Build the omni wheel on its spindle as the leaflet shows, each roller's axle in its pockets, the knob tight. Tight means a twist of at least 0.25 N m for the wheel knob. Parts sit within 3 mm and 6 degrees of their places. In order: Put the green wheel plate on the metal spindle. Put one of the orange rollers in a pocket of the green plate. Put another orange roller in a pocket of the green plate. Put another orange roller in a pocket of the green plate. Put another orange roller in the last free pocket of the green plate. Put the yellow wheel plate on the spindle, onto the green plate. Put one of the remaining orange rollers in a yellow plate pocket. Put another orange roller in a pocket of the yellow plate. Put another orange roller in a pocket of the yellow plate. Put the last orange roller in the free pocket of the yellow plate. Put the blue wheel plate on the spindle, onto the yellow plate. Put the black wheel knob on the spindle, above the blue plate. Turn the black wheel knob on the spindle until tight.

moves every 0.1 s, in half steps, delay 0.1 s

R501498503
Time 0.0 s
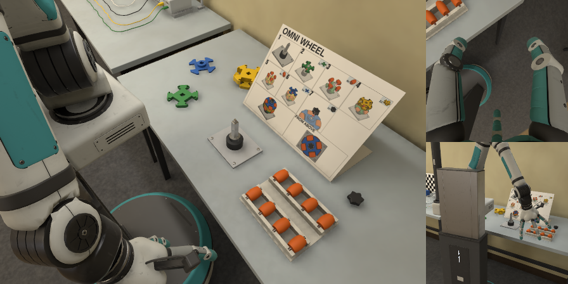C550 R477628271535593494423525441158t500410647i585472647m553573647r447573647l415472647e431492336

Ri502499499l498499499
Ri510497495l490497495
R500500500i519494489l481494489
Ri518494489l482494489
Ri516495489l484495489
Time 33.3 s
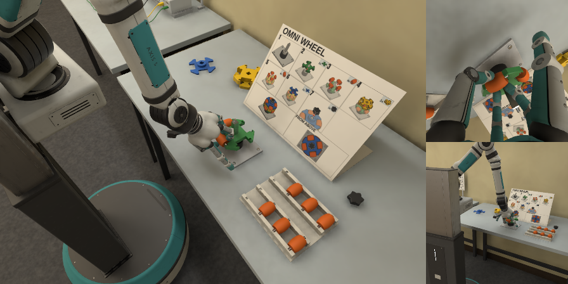C550 R500658381546582534571444541029t500478647i594469643m513519647r486519647l408470644e442509368

hold
Rt500505498m498497498r502496498
Rt500499500m500499500r500499500
Rm500501500r500501500
Rm501501500r499501500
Rt500500499
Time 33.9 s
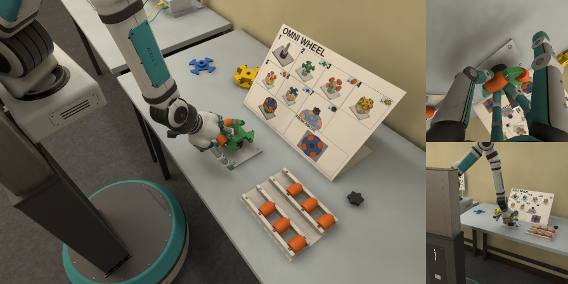C550 R500658381546582534571444541032t500476647i594469643m514519647r486519647l408470644e442509368

R498496499t500499500m501501500r499501500
R493488497t500495500m502503500r498503500
R484476491t500496500
R478454481497508501500i508497494r499502500l490497494
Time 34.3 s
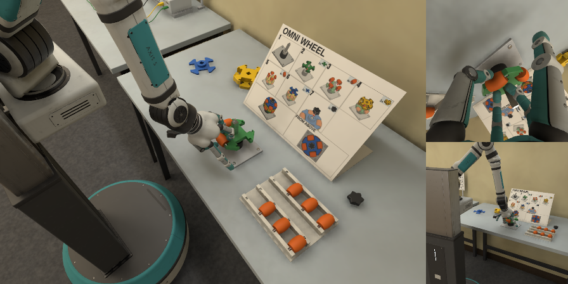C550 R499657380545582534571444541035t500474647i594469643m515521647r485521647l408470644e441508368

R478436475494516499500i511497493m501501500l485495490
R498420469490528498500i512496492l484495489
R526414466488538497500i511497492l489497492
R561424470490546498500i506498495l493498494
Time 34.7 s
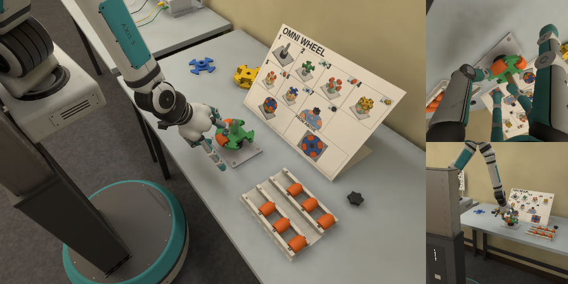C550 R496644375549583525576445535040t500472647i605466636m516523647r484523647l395466636e428498372

R588442473494550499500i504499496l496499496
R604460476497554503500i503499497l497499497
R605474480498556504500i503499497l496499496
R579490484501546503500l496499496
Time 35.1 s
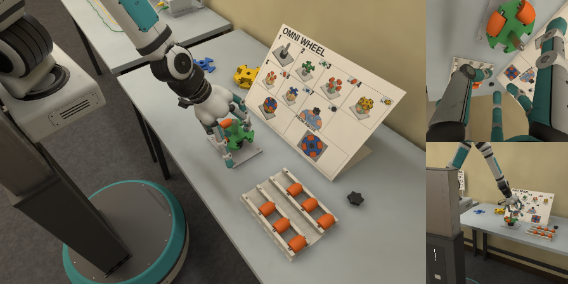C550 R513631368554584501584446508040t500472647i609465633m516523647r484523647l391464632e423495379

R548502486500532500500
R533506484500526500500l498499497
R532508486498524499500i503499497
R532508486498524499500l498499498
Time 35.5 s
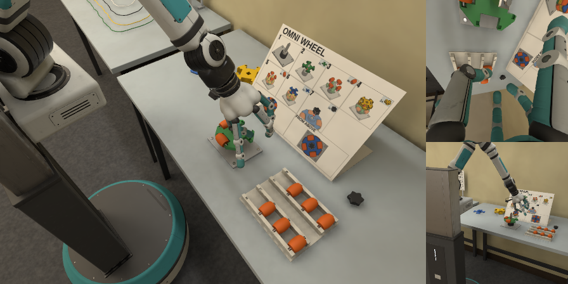C550 R526632365551585487584448484040t500472647i611464631m516523647r484523647l390465632e431499380

R532508486500524500500l498499498
R533512484502526501500
R548538471502544501500l496499496
R561568455501564503500
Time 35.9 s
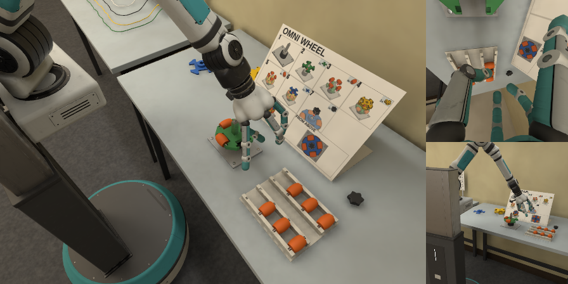C550 R533634361547585478580448469040t500472647i612464630m516523647r484523647l391464633e438503381

R560588448500568504500
R548592449499562502500
R530574461500546500500
R516548474498526499500
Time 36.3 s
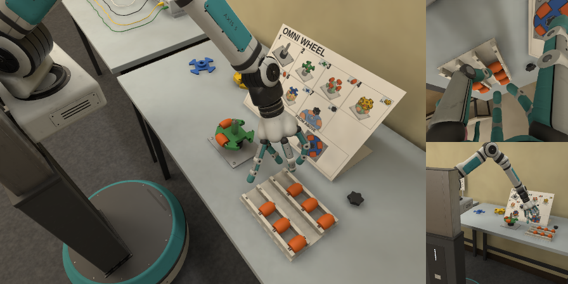C550 R545652351530587460559450436040t500472647i612464630m516523647r484523647l391465633e457522381

R504522486498512499500
hold
R498498499
hold
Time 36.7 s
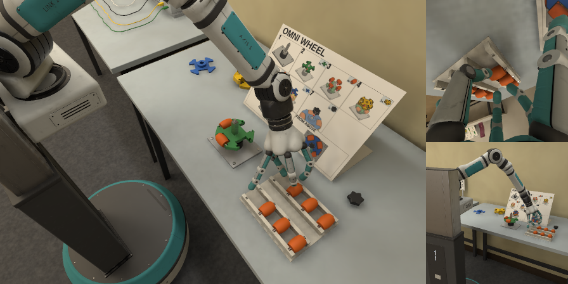C550 R547659347524586456550450429040t500472647i612464630m516523647r484523647l391465633e462530380

hold
R502506495
R505518489
R507528484
R508532482
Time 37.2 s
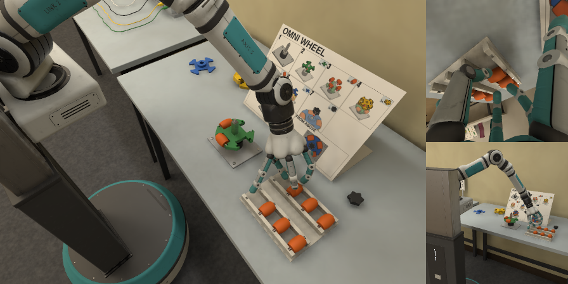C550 R549662346525586456550450429040t500472647i612464630m516523647r484523647l391465633e463532379

R505528485
R502518490
R502506495
hold
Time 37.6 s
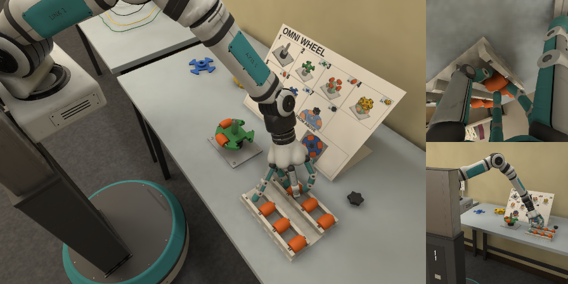C550 R550667343525586456550450429040t500472647i612464630m516523647r484523647l391465633e466537377

hold
R496498500t500502500i501499499m499499500r501498500
Rt500505500m497496500r503495500
Rt500508500m495493500
Rt500506500i501500499m497495500r504495500
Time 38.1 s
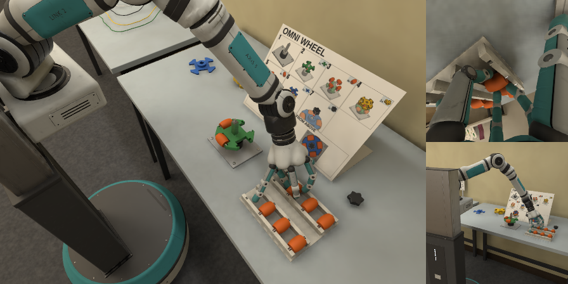C550 R550667342525586456550450429034t500475647i612463630m515521647r485520647l391465633e466538377

Rt500500499m499499499r504495499
Rt500504498m498497498r502497498
Rt500508496i499501501m496494496r503495496l499499499
Rt500512495i496501504m494492496r504493496l502501502
Ri493502506m495492496l505502504
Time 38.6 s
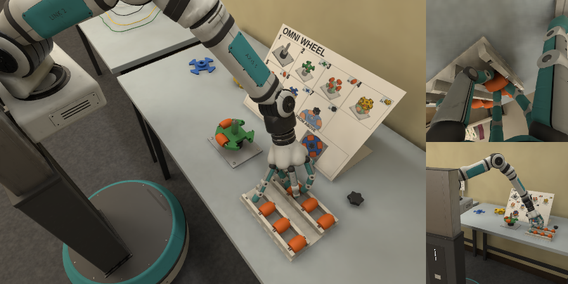C550 R550667342525586456550450429030t500477647i611464631m514519647r487518647l391465633e466538377

R497486501t500510495i493502506l506502505
R497470501i494502505l506502504
R490446509511500505500i495502503l505502504
R479426517521500511500
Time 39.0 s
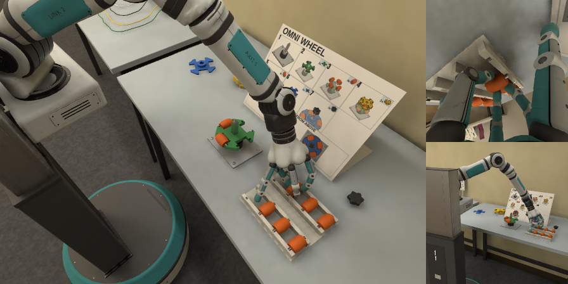C550 R550665343525586456550450429029t500478647i603466638m513519647r487518647l397467638e465536377

R465428530532500516500r504493496l505501503
R455444544540498519500l501500501
R449456552544498524500
R439466560552498527500i504499497l501500501
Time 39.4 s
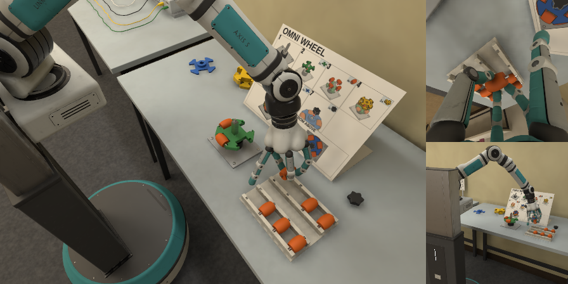C550 R543652349515596475555471421029t500478647i596469643m513519647r487518647l402468641e458524376

R434474567557498529500l501500500
R428482575561498531500
R424490580563496532500
R433508569552496527500m497492497l503501502
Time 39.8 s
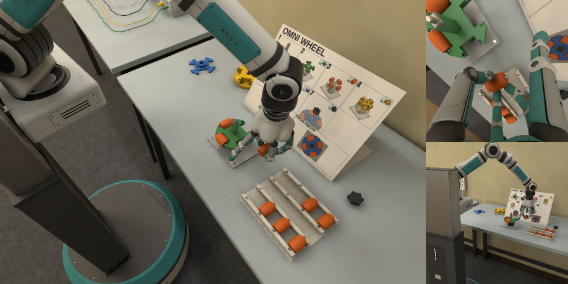C550 R529646364495599514557514419029t500478647i595470643m513519647r487518647l403468641e455520372

R450526550538498519500l505502503
R470530528523500512500
R486526511513500506500
R495514502505500502500
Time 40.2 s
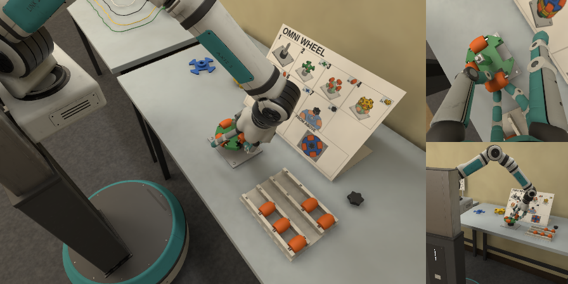C550 R518650376480589540554544428029t500478647i595470643m513519647r487518647l406469643e457525369

hold
Rm496491496l502501501
hold
hold
R498502499501502498500
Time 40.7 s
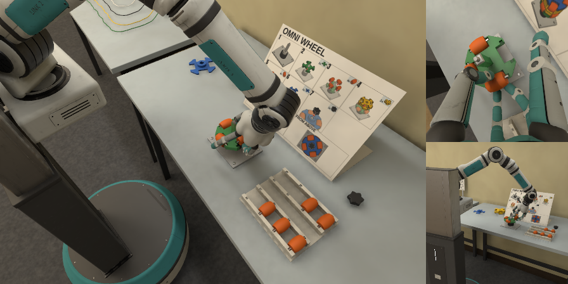C550 R518652377479588542554546430029t500478647i595470643m514519647r487518647l408470644e459527368

R496506498503502497500
R494508499
R494506499500500500500
R497506501497500503500
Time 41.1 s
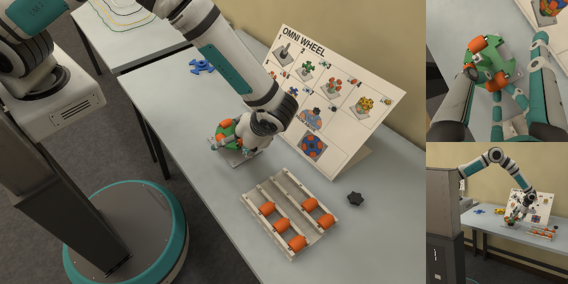C550 R518654376481588544554547430029t500478647i595470643m514519647r487518647l409471645e459528367

R499504502494500508500
R501506503493500512500
R501506503491500511500
R499508502
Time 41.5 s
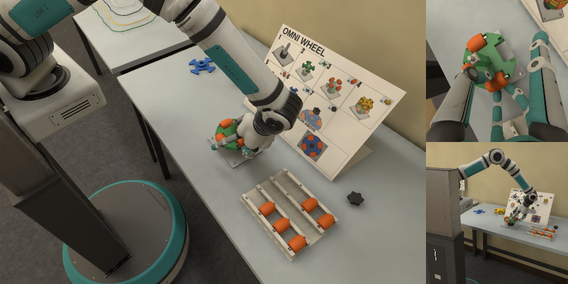C550 R518656376475588540550547428029t500478647i595470643m514519647r487518646l409471645e461530368

R499508502499500502500
R498506499t500509496r502492497l501500500
R498504499
hold
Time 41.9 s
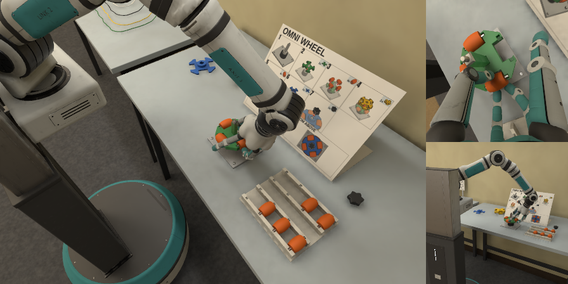C550 R518658377473588539549547427029t500478647i595470643m513518647r487518647l410471645e462533369

Rr503493497l501500500
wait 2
Rt500505498i503499498m498495498r502496499
Rt500501500i501500500m500499500r500499500
Rt500499500m500501500r499500500
Rm501501500r499501500
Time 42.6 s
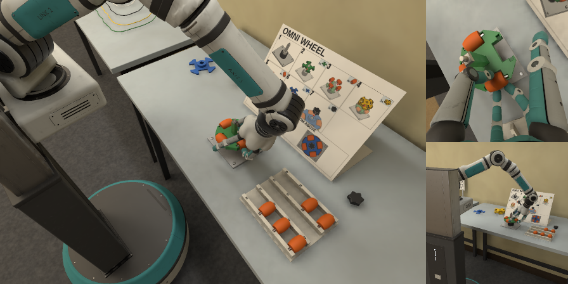C550 R518658377473588539550547427030t500477647i595470643m514519647r487518647l411471645e462533369

Rt500499499
R498496499i499500500m501501499r499501499
R501484494t500496499i503499498m503503499r497503499l495499498
R505468485498500499500t500496500i502499499
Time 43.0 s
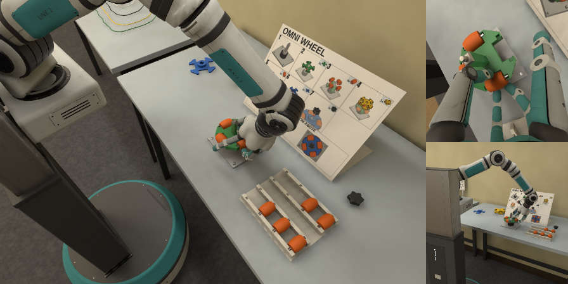C550 R518658377473588539550547427033t500475647i595470643m514520647r486519647l411471645e462533369

R512448464487500490500t500498500i510496493r498503500l487496493
R516438444474500480500i509496493l486495491
R511454415453502467500i506498495l487496491
R504482397440504458500i509497492l490497492
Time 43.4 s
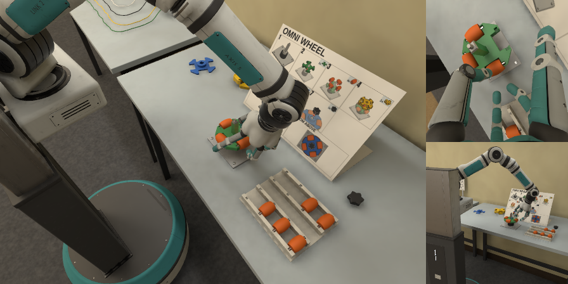C550 R521649369480593530553536423040t500472647i602467638m517523646r483522646l399467639e457525369

R499500408443502460500i509497492l493498494
R498510429453500467500i508497493m499500500
R498516440461500470500i506498495l497499497
R499516452467500475500i506498495
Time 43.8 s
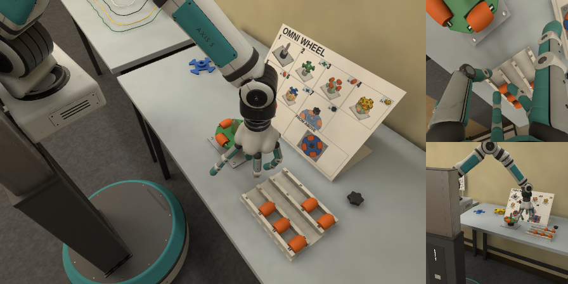C550 R523648349507599493555490417040t500472647i607465634m517523646r483523646l389464631e448514371

R500516461474500480500i504499496
R502518466477502483500i503499497
R502522470480502487500i503499497
R503524473481500488500i503499497
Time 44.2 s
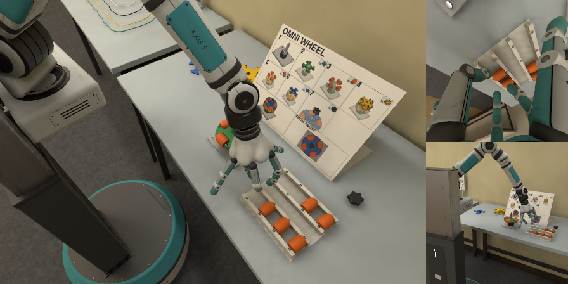C550 R524651339522594473551465421040t500472647i610464632m516523646r483523646l387464629e448513371

R504526476483500488500i504499496
R506528481487500490500i503499497
R507522488491500492500
hold
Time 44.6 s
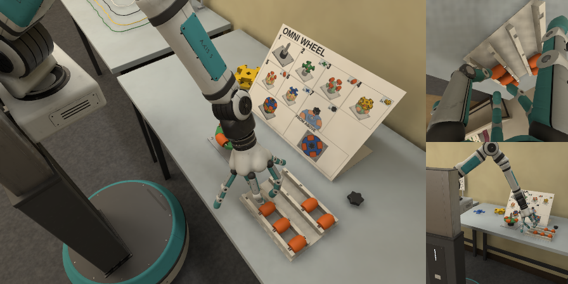C550 R525657333529588463547453426040t500472647i611464631m516523646r483523646l387464629e452517370

hold
hold
R498498499
R500504496
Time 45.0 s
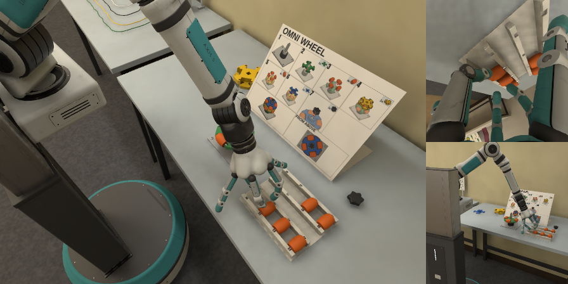C550 R526659333531587461546450427040t500472647i611464631m516523646r483523646l387464629e453519370

R504516491500502500500
R507526488
R509532484
R508530486
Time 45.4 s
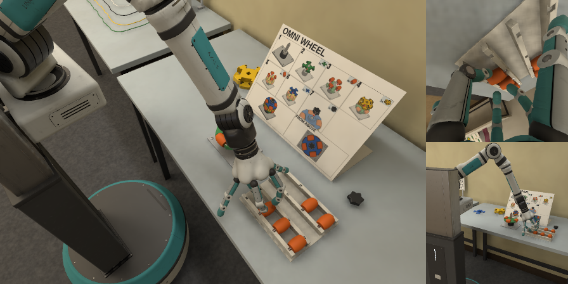C550 R528663331531587461546450426040t500472647i611464631m516523646r483523646l387464629e455522369

R507520490
R502508495
R499502497
hold
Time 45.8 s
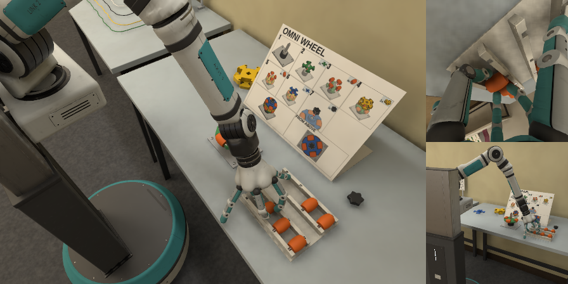C550 R529667329531587461546450426040t500472646i611464631m516523646r483523646l387464629e458526367

hold
Rt500503500i501500498m499497500r502497500
Rt500507500m497495500r504495500
Rt500510500m495492500r506492500
Rt500505500i503499497m497496500r503496500
Rt500502499m499499499r501499499
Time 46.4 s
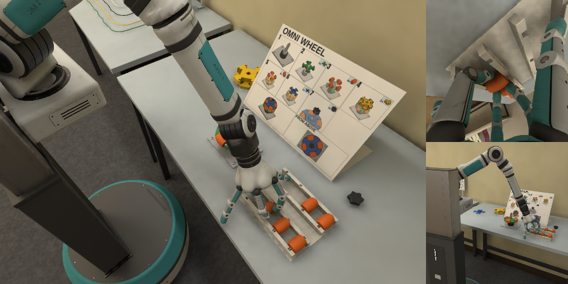C550 R529667328531587461546450426031t500477647i609465633m514519647r486519647l387464629e458526367

Rt500505496i503499497m498497497r502496497l502500502
Rt500509495i499500501m496494496r504494496l505501505
Rt500510495i496501504r505493496l506502505
R497488501i494502505m496494497l506502505
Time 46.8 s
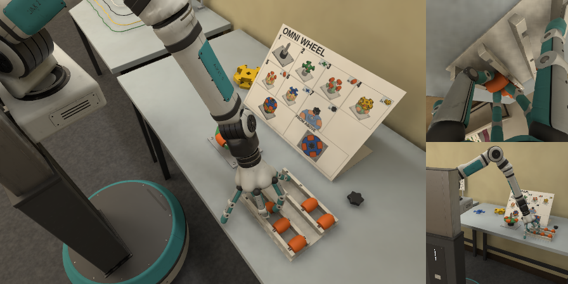C550 R529667328531587461546450426030t500478647i609465633m514519646r486519647l389464631e458526367

R497474501i494502504l506502505
R497456507500496504500i495502504l506502505
R496444520500488511500i496501503l506502504
R495438531502480516500i495502503r504493497l506502504
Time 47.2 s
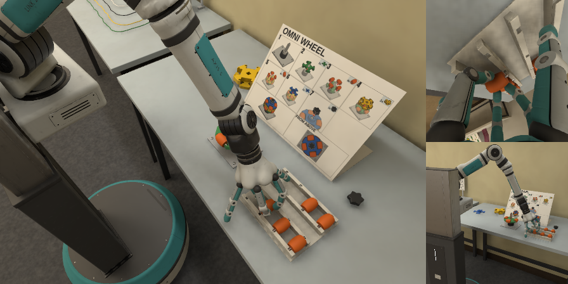C550 R529663329530587461547451427029t500478646i602467638m514519646r487519646l396466637e456523368

R494444543504474521500i498500501l504501503
R495452552503472523500i499500500l506502503
R495458561504468526500i497501502l504501502
R494460569503462532500m496493497r504493496l501500500
